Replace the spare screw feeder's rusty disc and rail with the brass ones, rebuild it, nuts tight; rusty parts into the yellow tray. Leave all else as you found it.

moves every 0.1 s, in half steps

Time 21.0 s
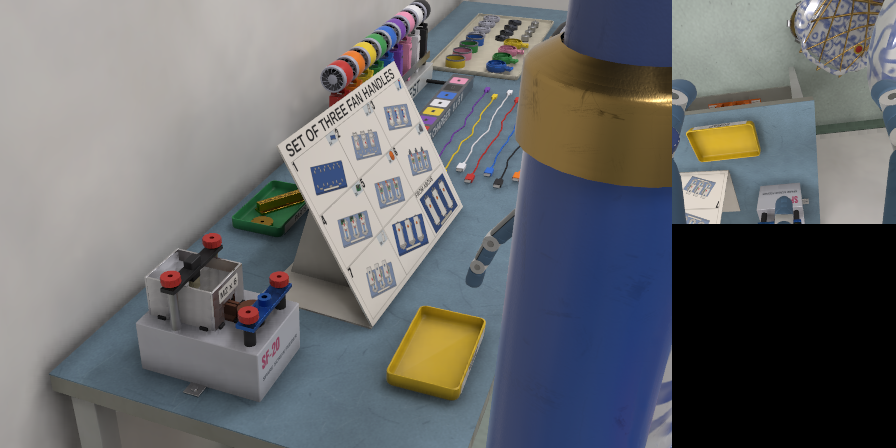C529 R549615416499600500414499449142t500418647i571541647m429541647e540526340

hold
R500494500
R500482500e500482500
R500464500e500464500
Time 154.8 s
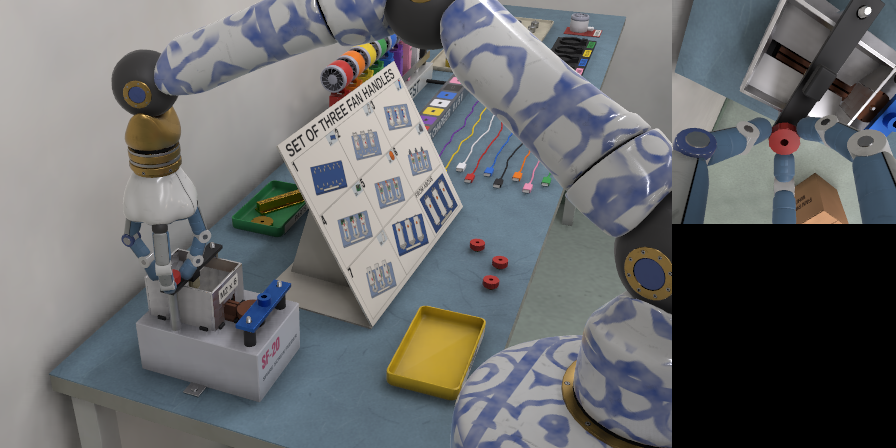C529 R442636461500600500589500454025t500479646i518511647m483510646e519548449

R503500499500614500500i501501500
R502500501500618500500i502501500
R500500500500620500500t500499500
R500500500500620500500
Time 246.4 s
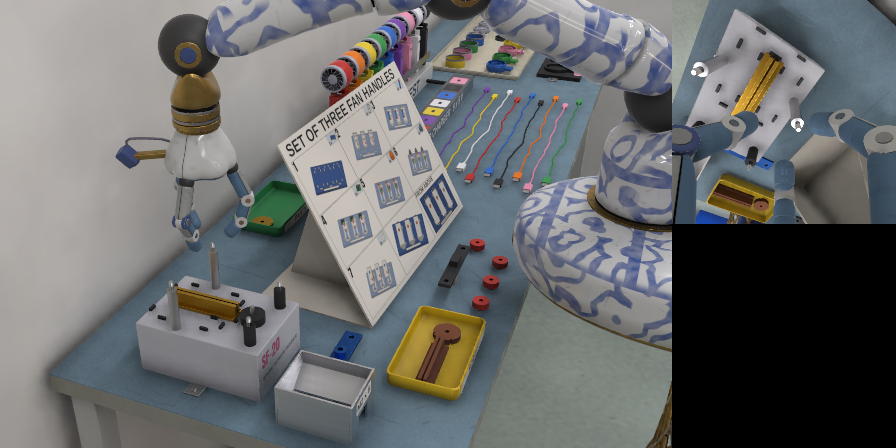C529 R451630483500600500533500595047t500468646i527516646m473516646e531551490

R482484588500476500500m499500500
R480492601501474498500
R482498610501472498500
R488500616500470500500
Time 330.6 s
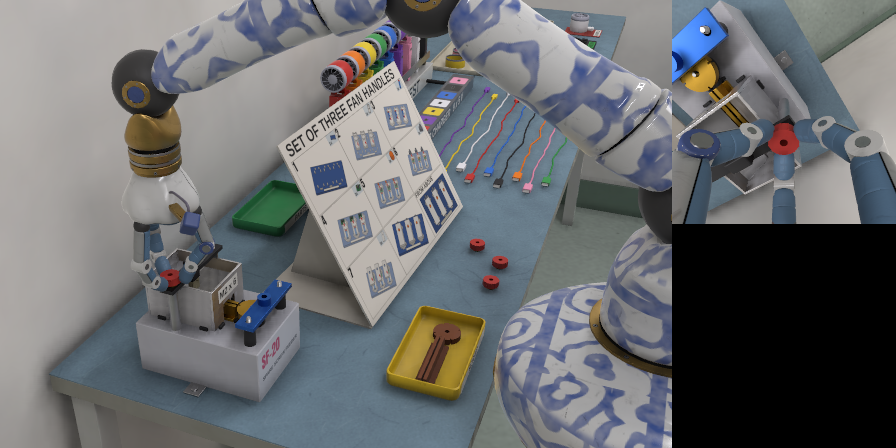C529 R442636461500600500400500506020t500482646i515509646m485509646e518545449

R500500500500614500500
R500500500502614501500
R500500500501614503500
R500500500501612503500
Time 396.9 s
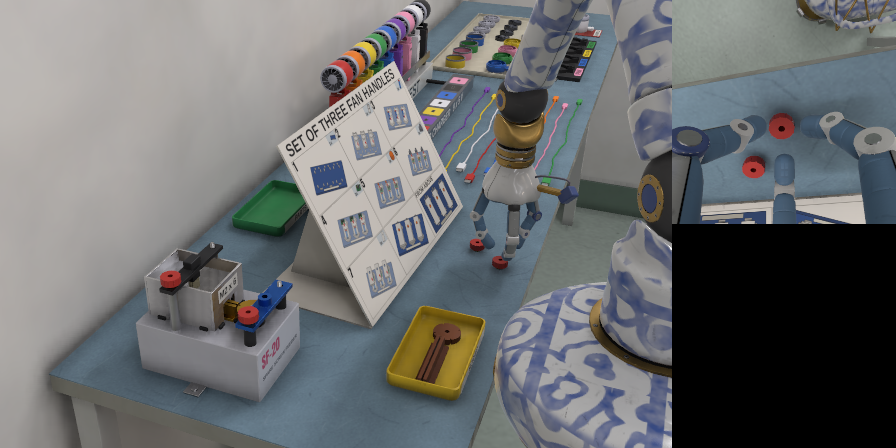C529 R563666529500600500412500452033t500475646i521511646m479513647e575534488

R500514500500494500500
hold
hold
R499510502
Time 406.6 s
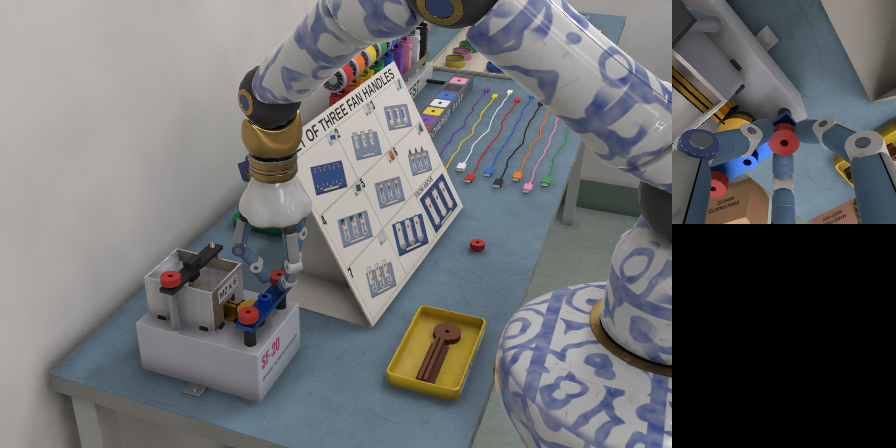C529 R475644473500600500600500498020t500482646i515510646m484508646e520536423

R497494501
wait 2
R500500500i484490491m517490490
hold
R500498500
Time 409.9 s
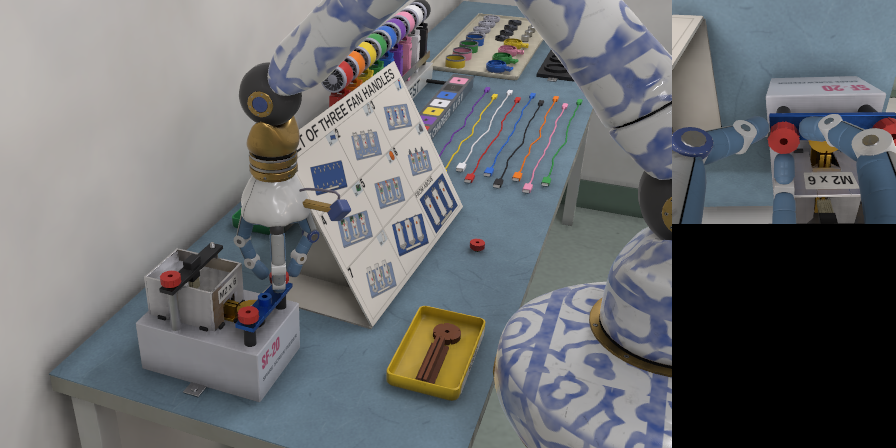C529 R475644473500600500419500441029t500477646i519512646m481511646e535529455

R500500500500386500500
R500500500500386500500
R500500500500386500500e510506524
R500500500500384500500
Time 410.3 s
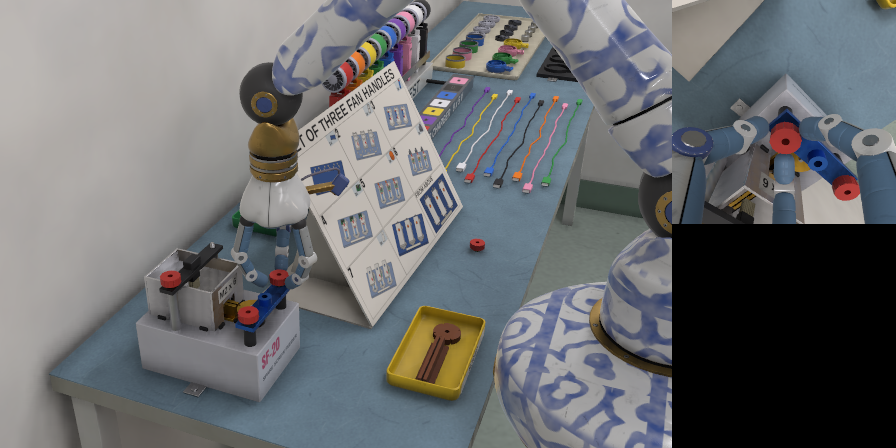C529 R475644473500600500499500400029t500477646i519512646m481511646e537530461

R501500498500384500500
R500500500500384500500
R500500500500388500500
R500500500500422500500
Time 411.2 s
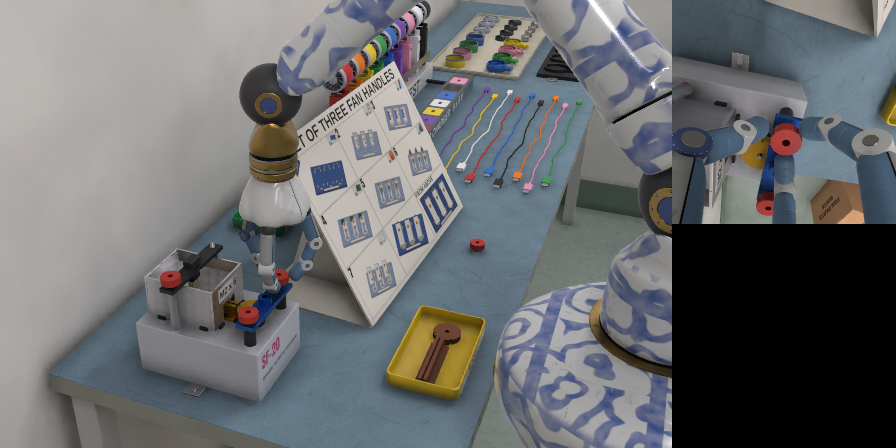C529 R475644473500600500576500435029t500478646i519512646m481511646e540533469

hold
R500498500500502500500t500504500i497498500
Rt500504500i501500500m503498500
R500500500500508500500t500501500i499500500m500499500
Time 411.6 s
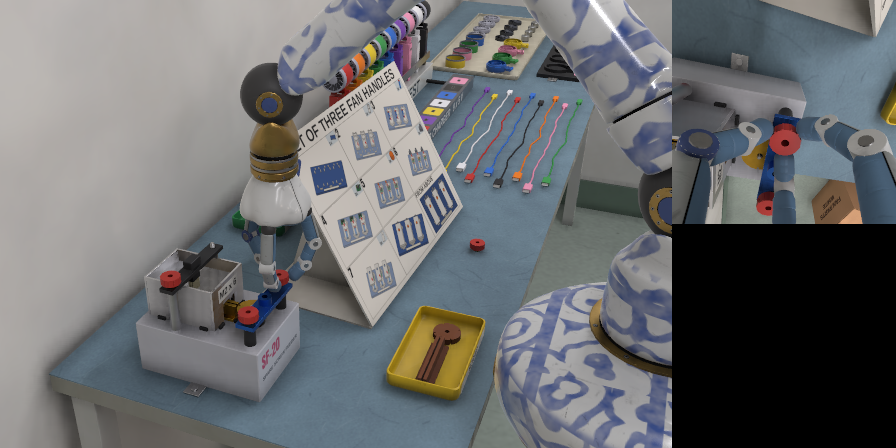C529 R476644473500600500575500434024t500481647i518510647m483510647e540533468

R500500500500546500500t500505498i492496497m507496497
R500500500500586500500t500509495i486492493m512493493
R500500500500610500500t500510495i486492493m513492493
R500500500500614500500t500510495i485492492m514491493
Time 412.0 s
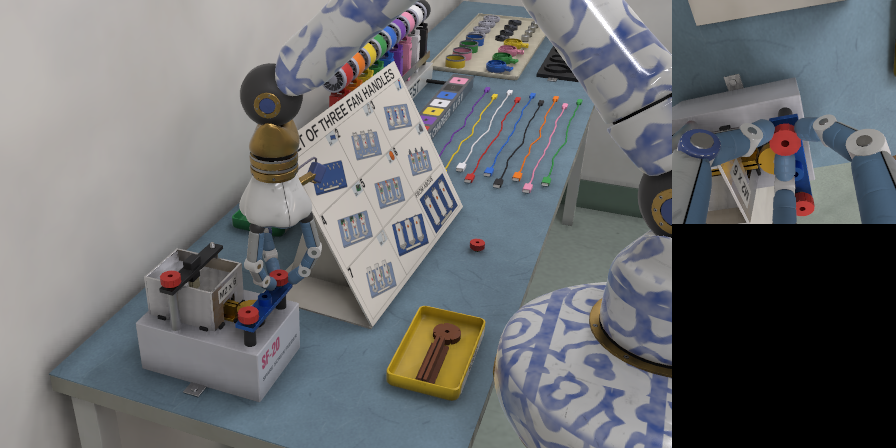C529 R476644473500600500533500406020t500483646i517509646m485510646e539531464

R500498500500616500500t500511494i483492491m514491492
R500498500500616500500t500512494m515490491
R500498500500616500500
R500498500500614500500
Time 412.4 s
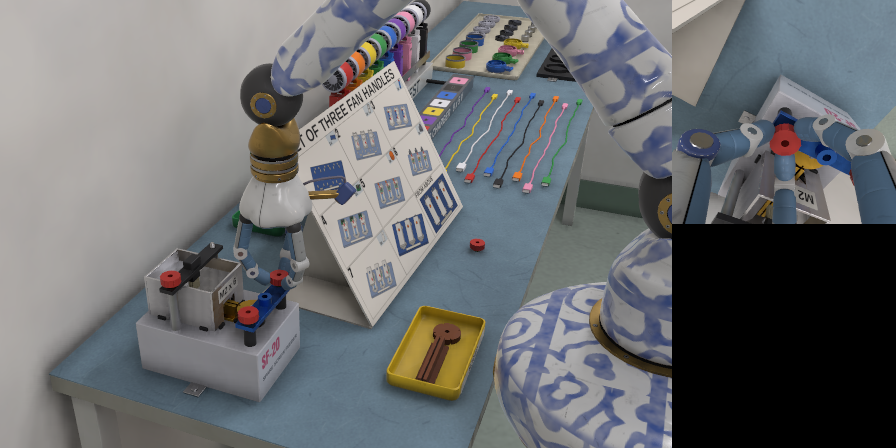C529 R476644473500600500453500412020t500483646i517508646m485509645e536530458

R500498500502614501500
R500498500502616501500
R500498500500616500500
R499498502500616500500
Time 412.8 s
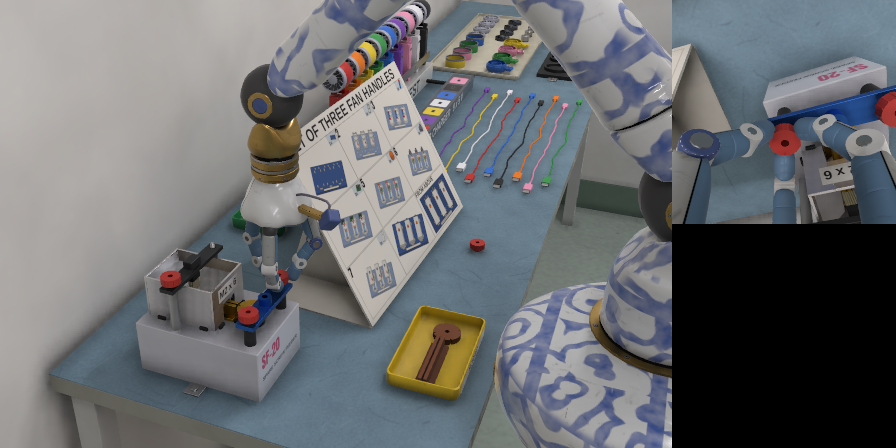C529 R476644473500600500403500476020t500483646i517508646m485509645e533529451

R497498501500616500500
R497498501502616501500i482493491m514490492
R499498502502614501500
R499498502502614501500
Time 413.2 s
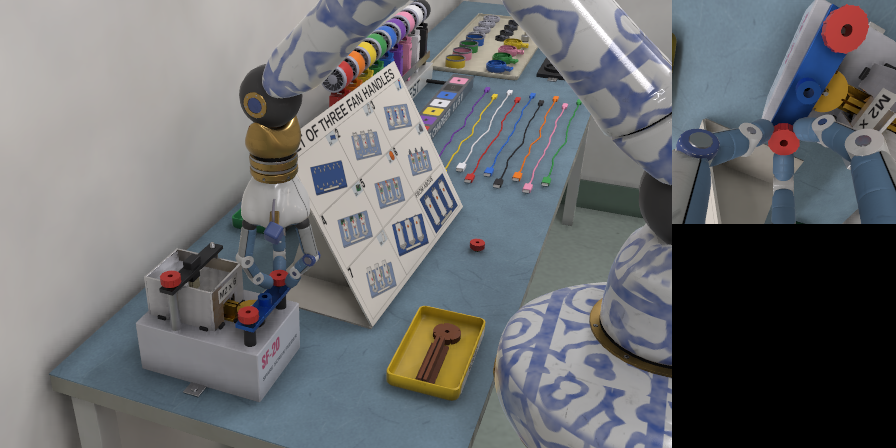C529 R476644473500600500417500555020t500482646i516508646m484508646e530529445

R499498502502616501500
R499498502502616501500
R499498502502616501500
R499498502502614501500
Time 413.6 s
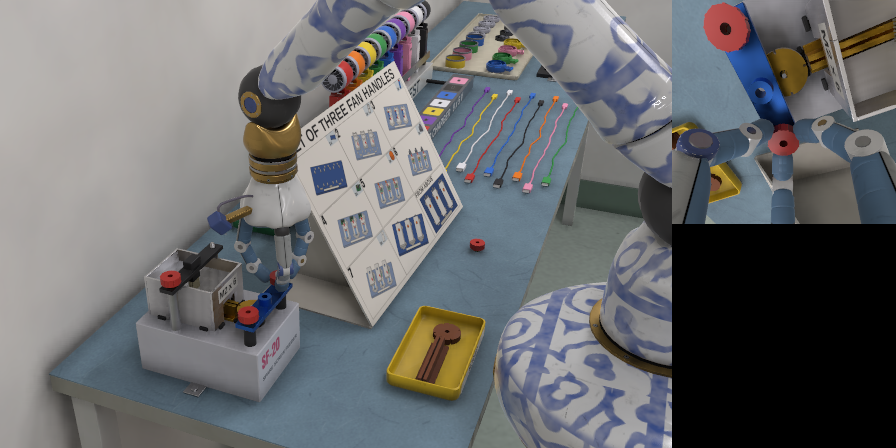C529 R475644473500600500484500599020t500482646i515508646m484508646e527530438

R501498503502614501500
R501498503501616503500t500513494i485493492m516492491
R501498503502616501500
R501498503502616501500
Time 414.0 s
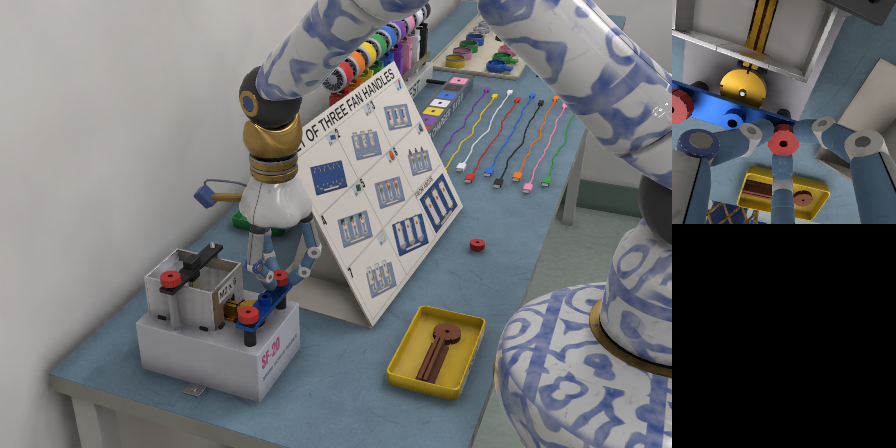C529 R475644473500600500562500578020t500482646i515509646m484508646e524532432

R499498502502616501500
R499498502502616501500
R499498502502614501500
R502498501502606501500i485491491m518491490
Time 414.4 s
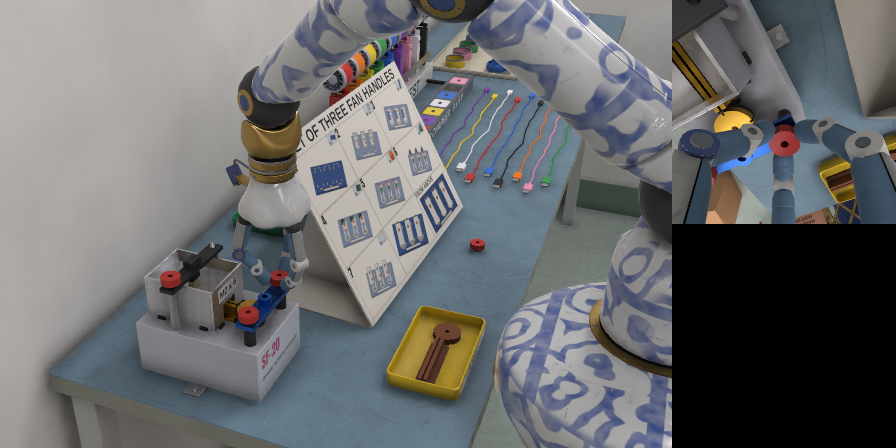C529 R475644473500600500600500507020t500483646i515510646m483509646e521536425

R502496501502570501500
hold
R502498501500504500500t500510495i487492493m514492492
Rt500507497i489494495m512493494
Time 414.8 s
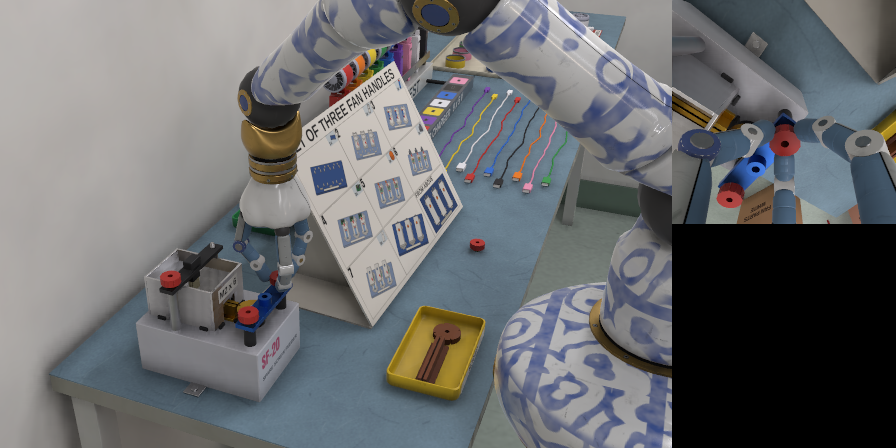C529 R475644473500600500597500476020t500483646i516509646m484509646e520537422

Rt500506498i492496496m509495496
Rt500502499i497499499m503498499
Rt500500499i500500499m500501500
R499498502t500499500i501501500m499501500
R499498502500492500500t500499500i501501500m499501500
R500500500500454500500t500498500i502501500m499501500
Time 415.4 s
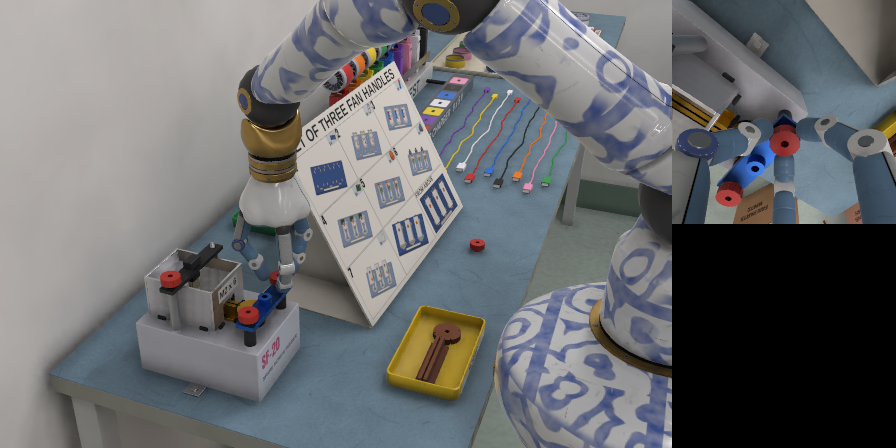C529 R475644473500600500598500478024t500481646i517510646m481511647e520537422

R500500500498412499500m499501499
R502500501499390497500
R502498501498386499500
R501500498498384499500
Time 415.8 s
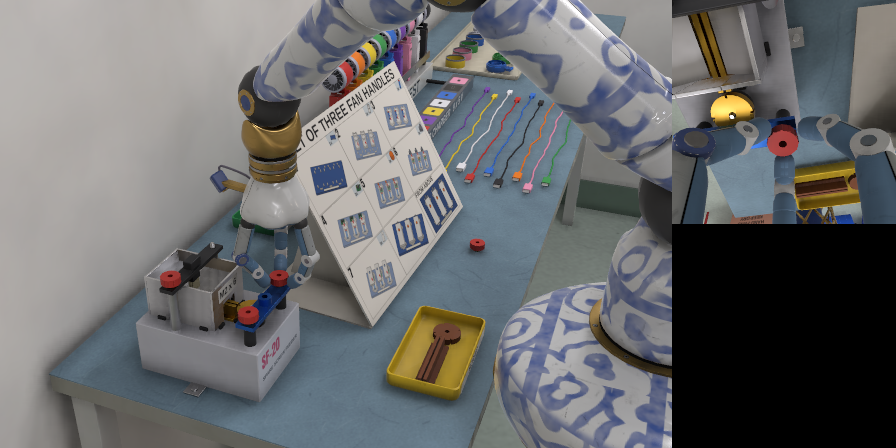C529 R475644473500600500583500556028t500479646i519511646m481512646e523534428

R500500500500384500500t500499500
R500500500500384500500m500499500
R500498500498386499500
R500500500499386497500
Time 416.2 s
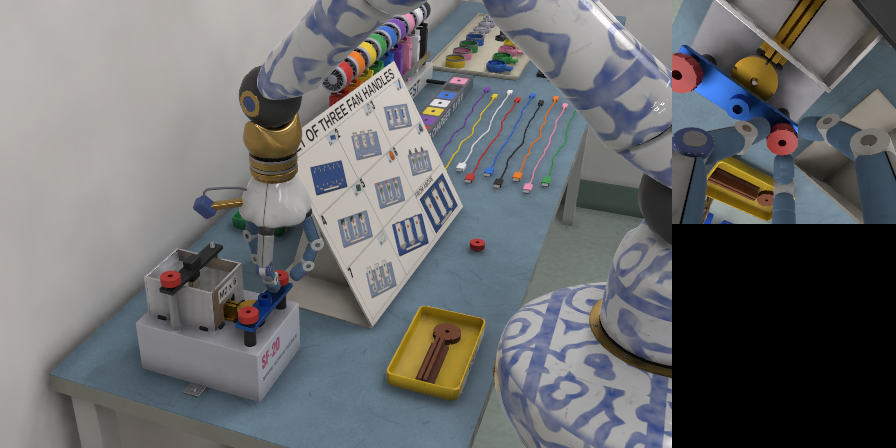C529 R475644473500600500515500599028t500478646i519511646m480511646e526531435

R500500500498384499500
R500500500498384499500i501501500
R502500501498386499500t500499500
R500500500498386499500
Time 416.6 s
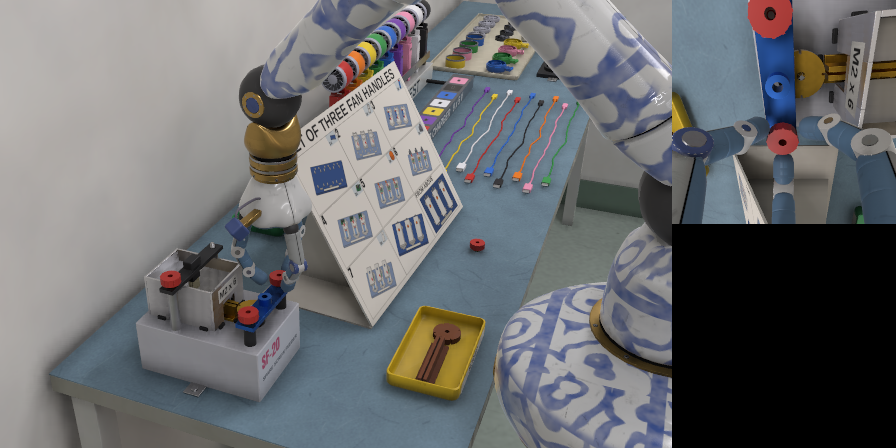C529 R475644473500600500437500578029t500478646i520511646m480511646e529529442

R500498500498384499500
R500498500500384500500m500501500e510498524
R500500500500386500500
R501500498498386499500
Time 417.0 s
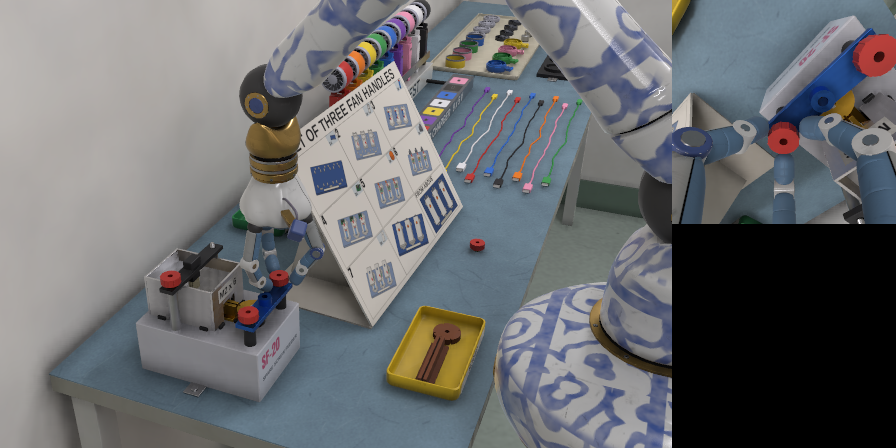C529 R475644473500600500400500506030t500477646i520512646m481512646e531529448

R500500500498384499500m499500500
R502500501500384500500
R500500500500384500500
R500500500500386500500
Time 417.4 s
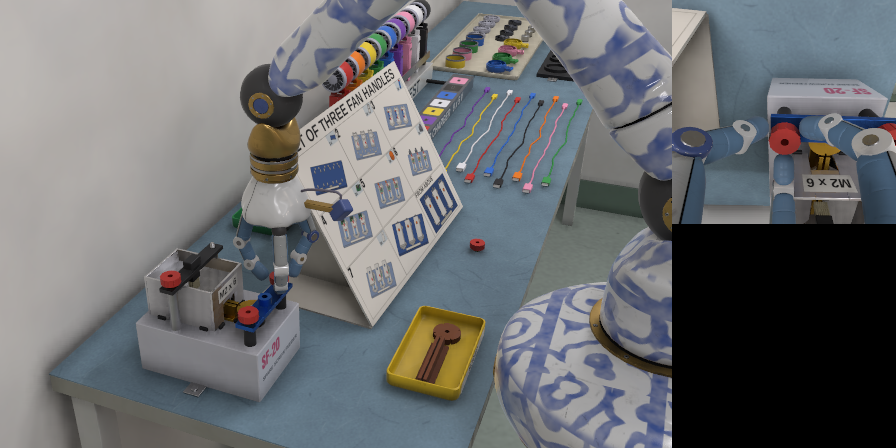C529 R475644473500600500429500430030t500477646i520512646m480511646e534529455

R500500500500386500500
R501500498501384498500
R501500498501384498500
R500500500498386499500
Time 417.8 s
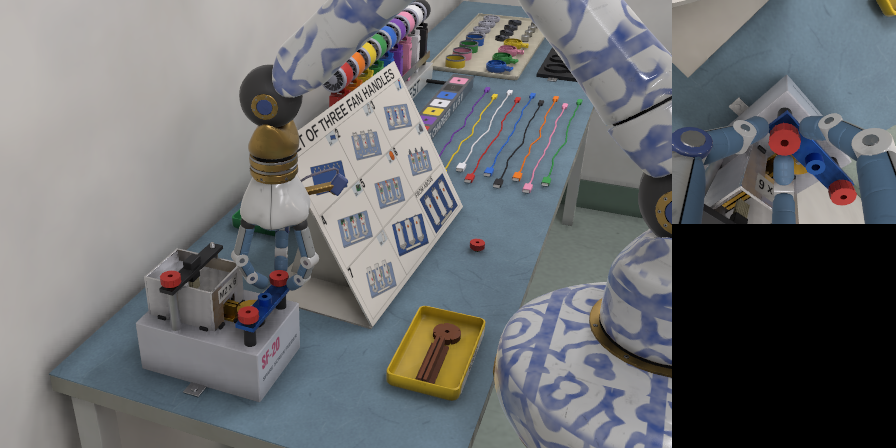C529 R476644473500600501504501400030t500477646i520512646m480511646e537530461

R500500500498386499500
R500498500500384500500
R500500500500392500500
R500500500500432500500
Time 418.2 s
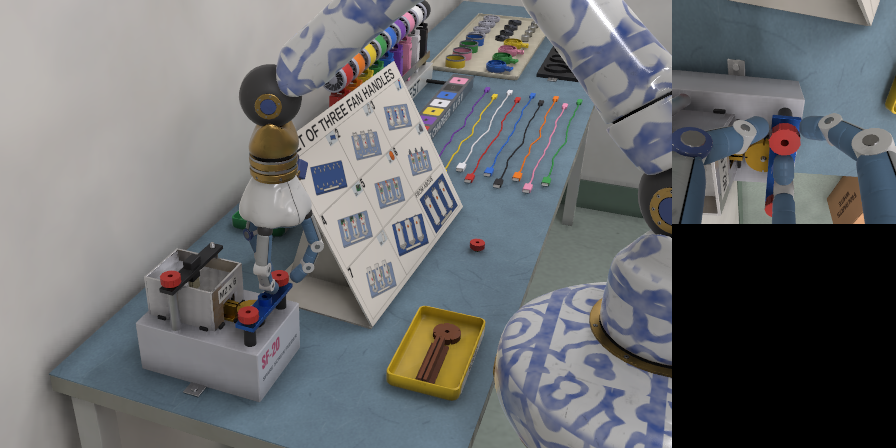C529 R476644473500600501573500431030t500477646i520512646m480511646e540533468

R499500502500474500500
R500500500
hold
Rt500502500i498499500m501500500
R503498499t500504500i496498500m503499500
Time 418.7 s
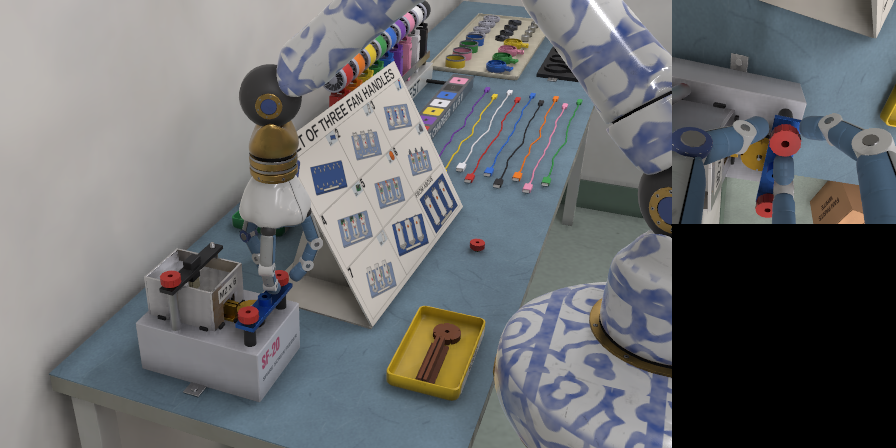C529 R476644473500600500576500435030t500478646i520512646m480511646e540533469

hold
Rt500504500i496497500m503498500
Rt500499500i496497500m503498500
Ri500499500m503498501
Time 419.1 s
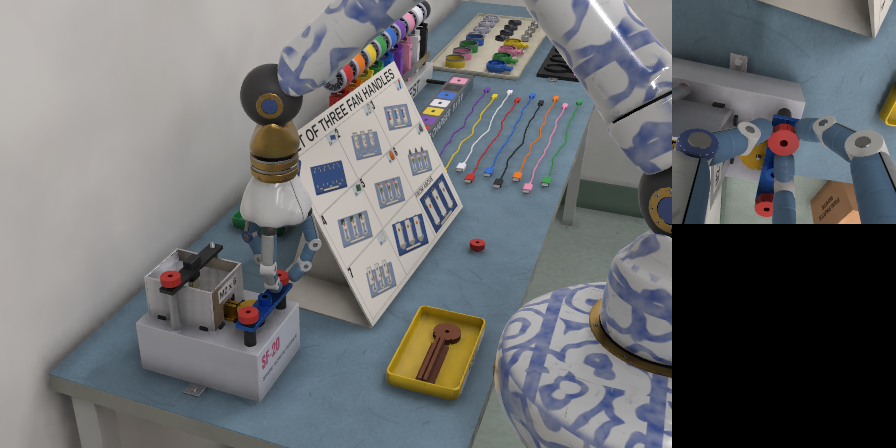C529 R476644473500600501576500435023t500480647i516509647m483510646e541533469

R500500500500508500500t500503499i496498498m502499499
R500500500500546500500t500509496i490494494m509495495
R500500500500588500500t500511496i487493493m511493493
R500498500500610500500t500510496i487493493m512492493
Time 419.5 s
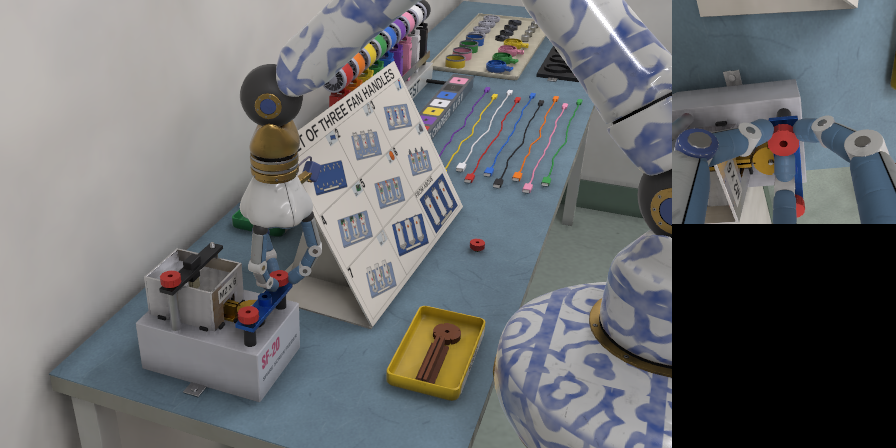C529 R476644473500600500543500410020t500482646i515508646m484510646e539532466

R500498500500614500500t500511495i485492492m513491493
R500498500502614501500t500512495i483491491m514490492
R500498500502616501500t500513494i482491490m515490491
R500498500500616500500
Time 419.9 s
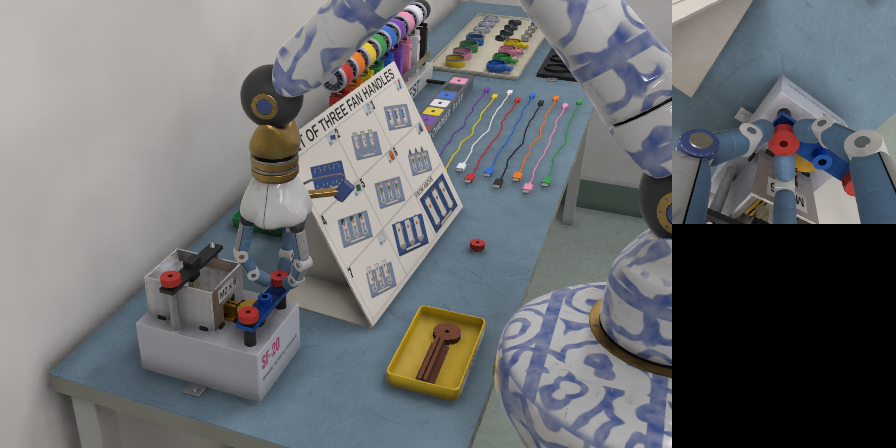C529 R476644473500600500462500407020t500482646i515508646m484510645e537530459

R500498500500616500500
R500498500502614501500
R500498500502614501500
R499498502500616500500
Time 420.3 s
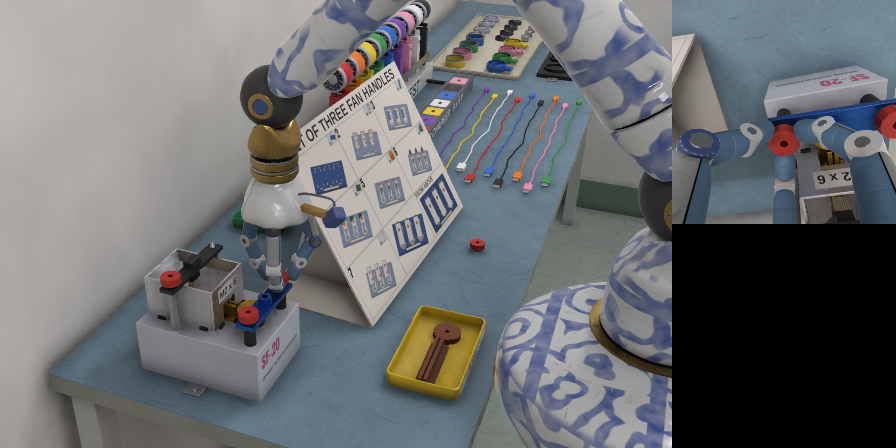C529 R476644473500600500406500465020t500483646i515509646m484510645e534529453

R499498502500616500500
R501498503502616501500
R501498503502614501500
R501498503502614501500
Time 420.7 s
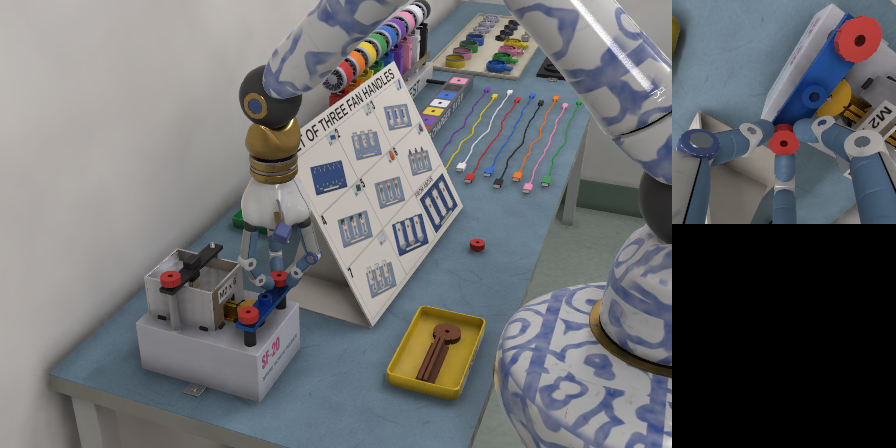C529 R476644473500600500411500545020t500482646i515508646m485510645e531529447

R501498503502616501500
R502498501502616501500i482492490m514490492
R502498501502616501500
R502498501502616501500
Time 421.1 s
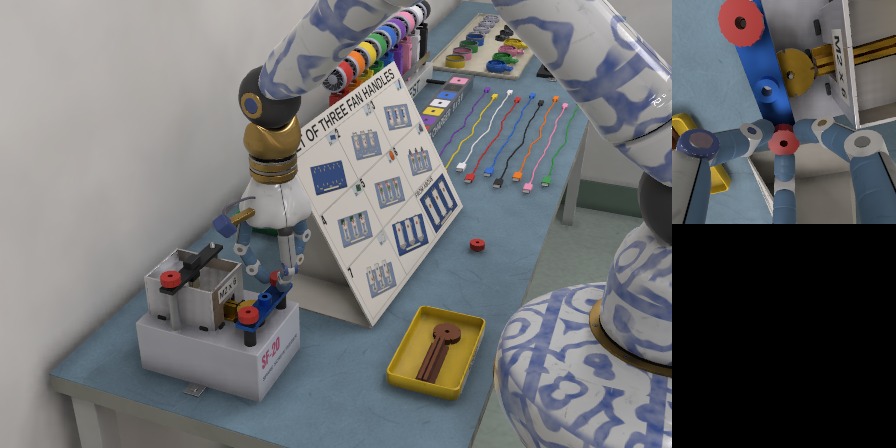C529 R475644473500600500474500597020t500482646i515509646m484510646e528530440

R502498501502616501500
R502498501502614501500
R502498501502614501500
R502498501502616501500
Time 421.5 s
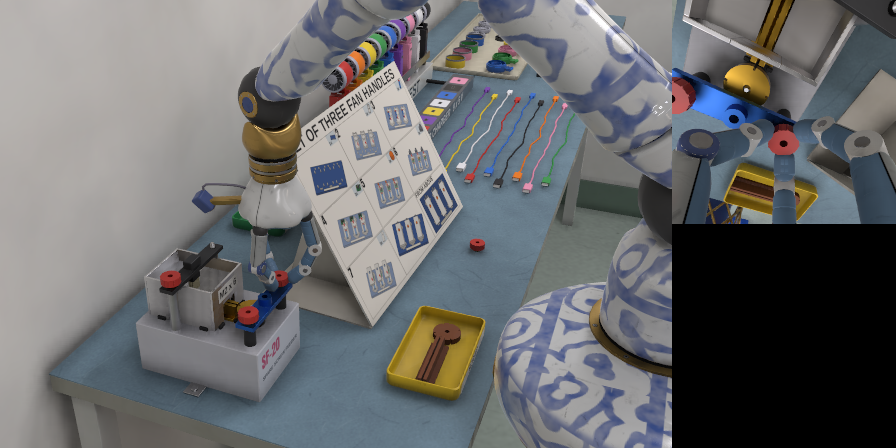C529 R475644473500600500544500590020t500482646i515509646m484510646e525531433

R502498501502616501500
R502498501502614501500
R502498501502614501500
R502498501502616501500
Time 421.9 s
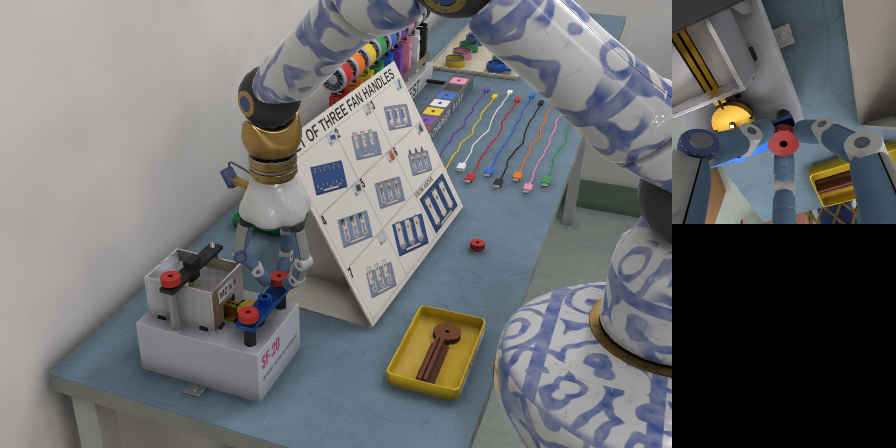C529 R475645473500600500598500518020t500482646i514509646m484509646e522534427

R500496500502608501500
R500496500502570501500
hold
R500498500500504500500t500511495i485493493m513492494
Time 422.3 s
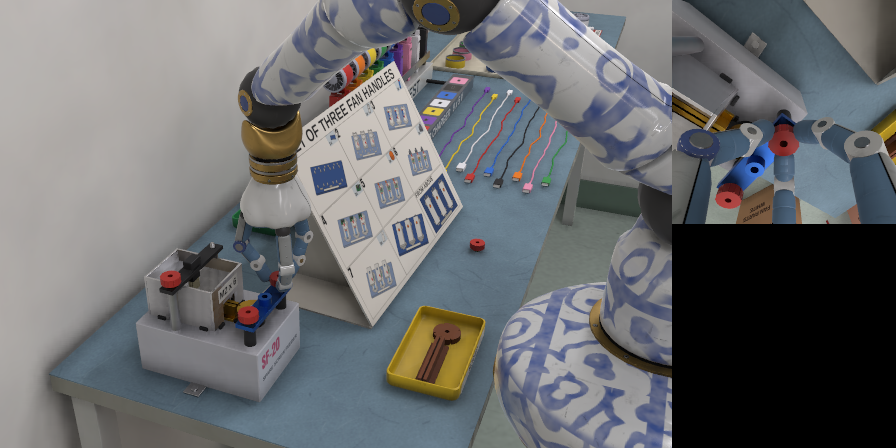C529 R475645473500600500597500476020t500483646i514509646m484510646e520537422

Rt500509496i488495494m510494495
Rt500507497i491496496m508495496
Rt500502499i497498498m503498498
Rt500499500i500500499m500500499
Rt500499500i501500500m499500500
R501498498500492500500t500498500i501501500m499500500
R501498498500454500500t500498500i502501500m498501500
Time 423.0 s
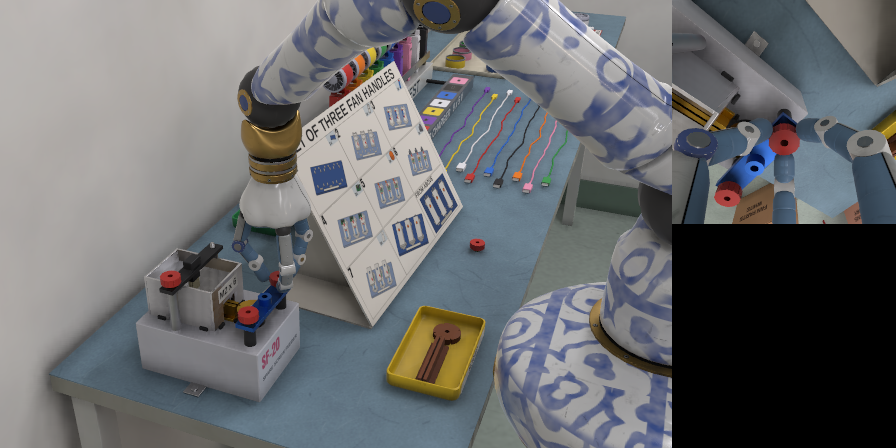C529 R475644473500600500598500482025t500480646i517511647m482511646e520537423

R502500501498412499500t500498500
R502500501498390499500i501500499m499500500
R499500502498386499500e513486527
R500498500500384500500t500499500i502500500
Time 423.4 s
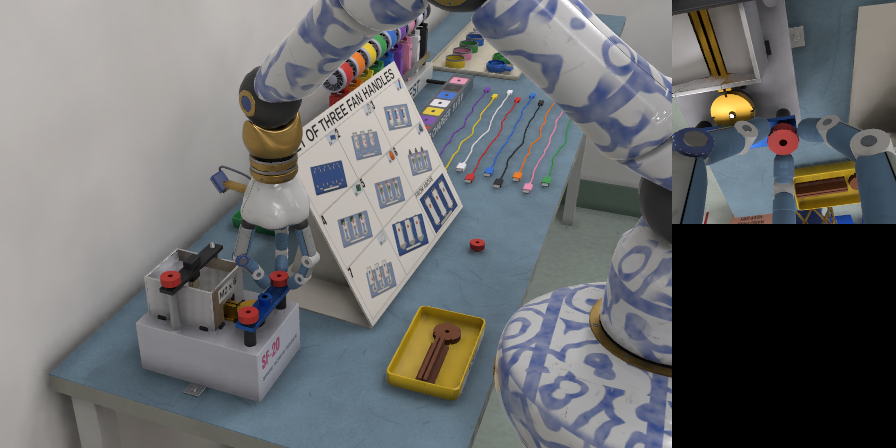C529 R475644473500600500583500556027t500479646i518511646m481511646e523534428

R500500500500384500500m499500500
R502500501499384497500t500499500
R500500500499386497500t500499500
R500500500498386499500
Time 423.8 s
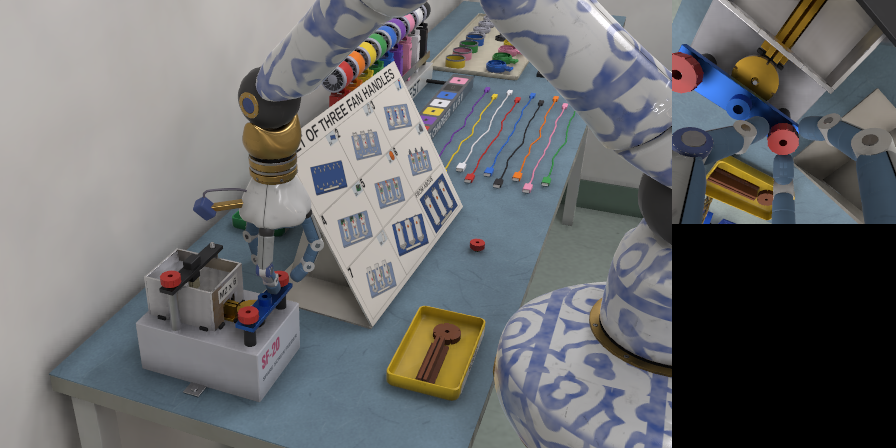C529 R475645473500600501515499599030t500477646i519511646m480511646e525531434

R500498500498384499500m500501500
R502498501498384499500
R500500500498384499500
R500500500498386499500
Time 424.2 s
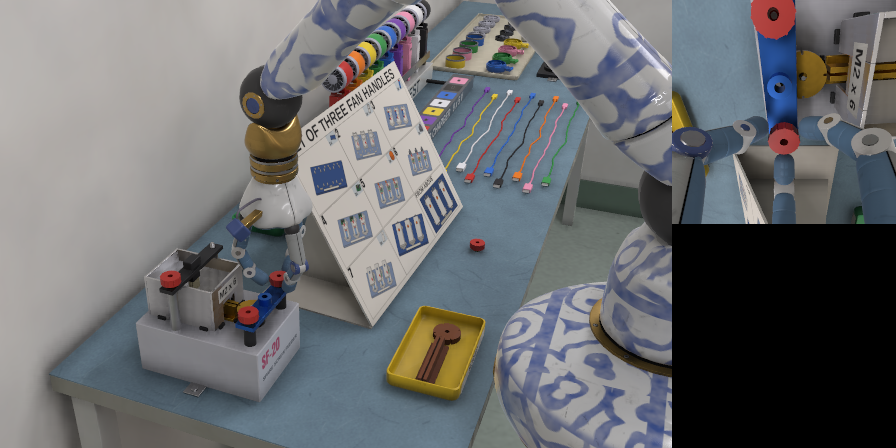C529 R476644473500600500436500577030t500477646i519511646m480512646e529529442

R500500500498386499500
R500500500498386499500
R500500500500384500500
R500500500500384500500
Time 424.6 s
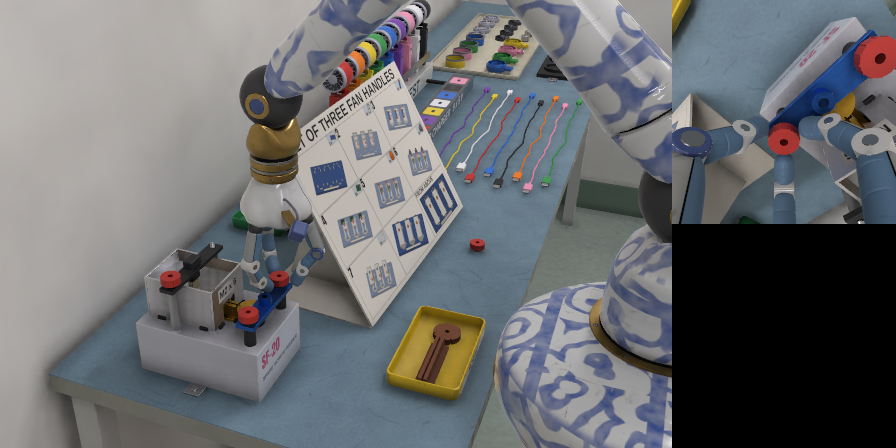C529 R476644473500600500400500505030t500477646i519511646m480512646e532529448

R502500501498384499500
R500500500498386499500
R500500500500386500500
R501500498500386500500
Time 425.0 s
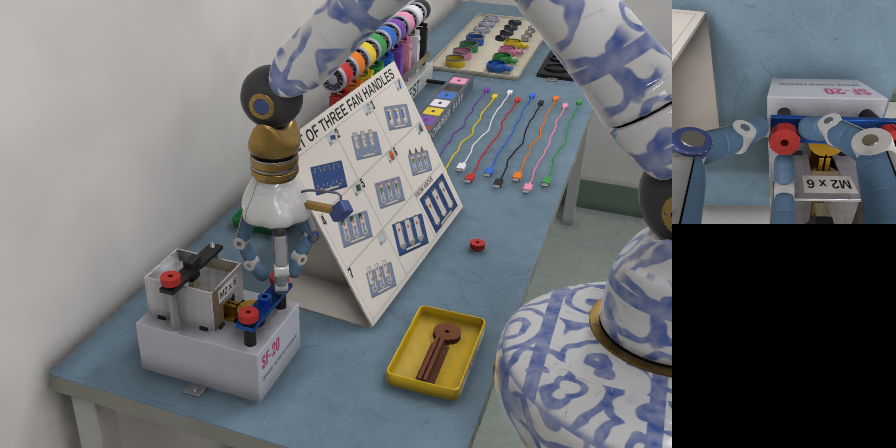C529 R476644473500600500429500430030t500477646i519511646m480512646e535529455

R501500498500384500500
R500500500500384500500
R502500501501386498500
R500500500501386498500
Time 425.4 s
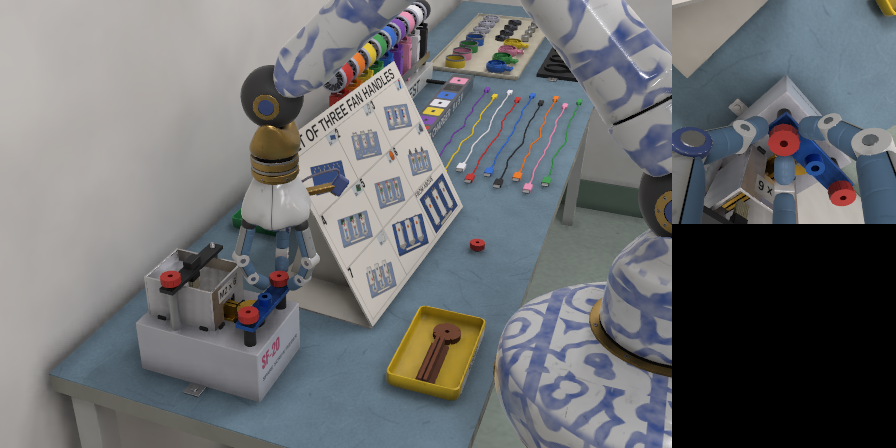C529 R476644473500600501503501400030t500477646i519511646m480512646e537530462

R500498500498384499500
R500498500498384499500
R502500501500394500500e512508525
R500500500500432500500
